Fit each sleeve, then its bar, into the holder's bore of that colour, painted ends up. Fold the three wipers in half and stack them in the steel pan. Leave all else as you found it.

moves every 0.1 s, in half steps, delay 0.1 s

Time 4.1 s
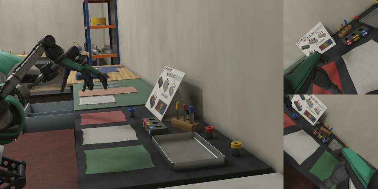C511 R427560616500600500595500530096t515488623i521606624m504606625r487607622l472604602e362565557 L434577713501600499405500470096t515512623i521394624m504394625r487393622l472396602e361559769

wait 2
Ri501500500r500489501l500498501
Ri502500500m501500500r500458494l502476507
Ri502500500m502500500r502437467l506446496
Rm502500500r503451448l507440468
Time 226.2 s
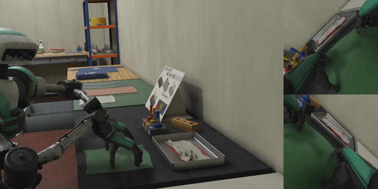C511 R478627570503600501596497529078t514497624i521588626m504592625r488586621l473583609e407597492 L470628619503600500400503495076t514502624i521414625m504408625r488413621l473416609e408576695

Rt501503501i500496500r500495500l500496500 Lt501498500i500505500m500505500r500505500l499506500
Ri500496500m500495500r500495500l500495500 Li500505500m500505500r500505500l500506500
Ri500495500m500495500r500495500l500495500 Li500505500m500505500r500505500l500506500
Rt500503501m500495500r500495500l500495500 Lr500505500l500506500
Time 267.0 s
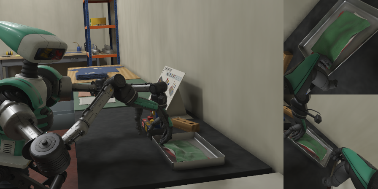C511 R504590558514599504594485530070t515504624i521589625m504589625r487590622l472592608e431586486 L511620620446584494416445496052t515487625i521419626m504421625r487420622l472418610e451573676

L526498505
L522498504m500498501
L518498503
L510490501
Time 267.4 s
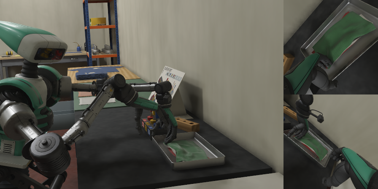C511 R504590558514599504594485530070t515504624i521589625m504589625r487590622l472592608e431586486 L516620621445584494416445496052t515487625i521419626m504420625r487420622l472418610e453572673

L504476501501500498500
L494458498501500490500m500499500
L484446497501500482500m500500499
L472438496502498473500e480478555
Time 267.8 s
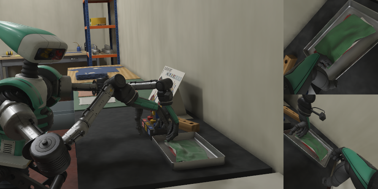C511 R504590558514599504594485530070t515504624i521589625m504589625r487590622l472592608e431586486 L517616621448585494415447496053t515487625i521419626m504419626r487420622l472418610e453571673

L466438496503498470500m500501500
L464448496501500467500
L466464494501500469500
L480480496502500480500
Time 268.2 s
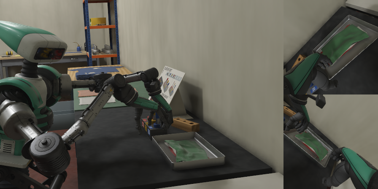C511 R504590558514599504594485530070t515504624i521589625m504589625r487590622l472592608e430585486 L512605620467594495406466494052t515487625i521419626m504420625r487420622l472418610e448567684

L492492500
R500500500
L500500500
hold
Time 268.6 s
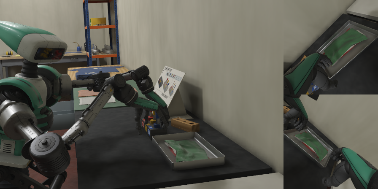C511 R504590558514599504594485530070t515504624i521589625m504589625r487590622l472592608e430585486 L510602620475597496403475494052t515487625i521419626m504420625r487420622l472418610e447567687

L496496501501500498500t500506500i500495500m500494500r500494500l500494500
L489494503500500494500t500509500i500491500m500491500r500491500l500491499
L477486506501500488500r500492500
L464478508502500480500
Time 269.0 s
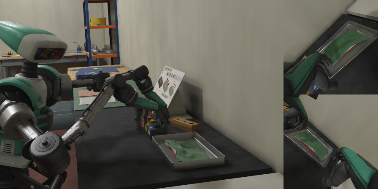C511 R504590558514599504594485530070t515504624i521589625m504589625r487590622l472592608e430586486 L508602620478597496403478494066t514493625i521413626m504413626r487413622l472410609e445567690

L451468511504500472500
L442464512505500468500
L440464512506500466500e464486544
L444466513503498468500e466486538
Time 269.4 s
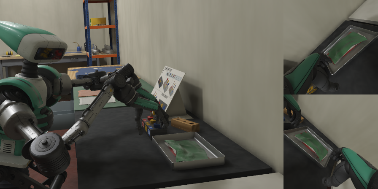C511 R504590558514599504594485530070t515504624i521589625m504589625r487590622l472592608e430586486 L501596622495600498400495494070t515496625i521411626m504411625r487410622l472409609e440566696

L455474510503500476500
L471484506503500484500
L485490502502500492500
hold
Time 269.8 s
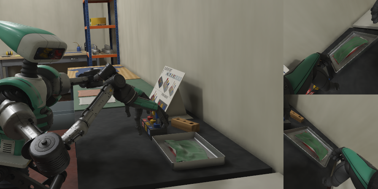C511 R504590558514599504594485530070t515504624i521589625m504589625r487590622l472592608e430585486 L492591624514599500401514493070t515496625i521411626m504411625r487410622l472409609e435564702

L498498501500500500500
hold
hold
hold
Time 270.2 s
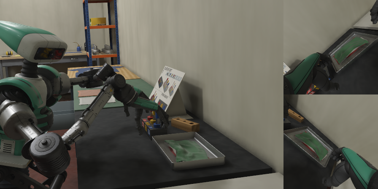C511 R504590558514599504594485530070t515504624i521589625m504589625r487590622l472592608e430585486 L491590625515599501401515493070t515496625i521411626m504411625r487410622l472409609e434564703

hold
hold
hold
hold
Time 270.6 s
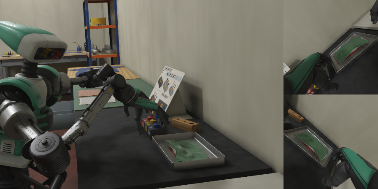C511 R504590558514599504594485530070t515504624i521589625m504589625r487590622l472592608e430585486 L491590625515599501401515493070t515496625i521411626m504411625r487410622l472409609e434564703

hold
hold
hold
hold
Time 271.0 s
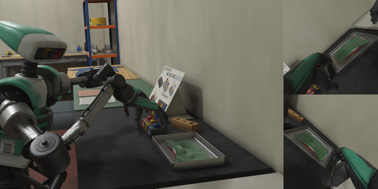C511 R504590558514599504594485530070t515504624i521589625m504589625r487590622l472592608e430585486 L491590625515599501401515493070t515496625i521411626m504411625r487410622l472409609e434564703

done
